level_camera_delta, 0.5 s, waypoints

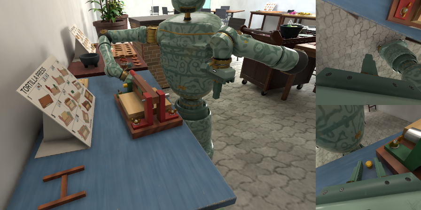R -91 456 1001, 86 50 0, 0 0 -100, 33. L 221 341 637, 1 100 0, -38 1 92, 0. Base. Camera 483, -2 51 86, 100 3 0

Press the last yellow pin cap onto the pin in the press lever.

R504508500500500499467 L500500500499500500500 B500500500
